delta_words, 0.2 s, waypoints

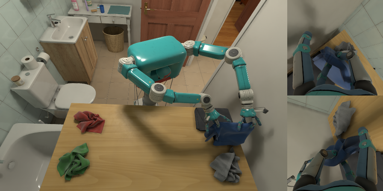R 517 830 341, 54 59 -60, 6 68 73, 2, tips 0 2 119, 75 0 122, 0 17 119, -77 0 122. L 728 833 345, 21 63 -75, 7 -77 -63, 2, tips 0 9 122, 76 0 122, 0 -7 117, -76 0 122. Base. Camera 1881, 4 82 57, 100 -4 0

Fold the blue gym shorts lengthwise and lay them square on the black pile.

R down 14 away 12 tipaway 1 ccw 1 close 2t500523478i500500499m500466473r499500500 L right 1 down 14 away 12 tipnear 1 ccw 1 tipright 1 close 2t500472476i500500500m500530473r500500500 B500500500
